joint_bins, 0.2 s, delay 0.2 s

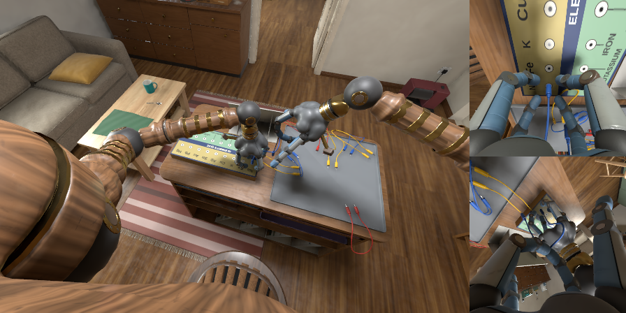R joints 47 76 -89 118 90 -64 -22, 588 8 255, 0 58 -82, -1 82 58, 0, tips 0 -6 164, 124 0 174, 0 8 164, -129 0 171. L joints 47 55 -94 112 60 -93 -70, 577 94 61, -1 -13 -99, 69 71 -10, 49, tips 0 35 178, 35 0 178, 0 -34 179, -35 0 178. Torso joints 379. Base. Camera 104 22 811, 53 17 -83, 31 -95 0

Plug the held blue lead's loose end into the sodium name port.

128 128 128 128 128 128 128 0 128 128 128 128 128 128 128 128 128 128 128 128 127 131 134 132 133 123 130 67 128 127 128 128 128 128 128 128 128 128 128 128 128 128 128 128
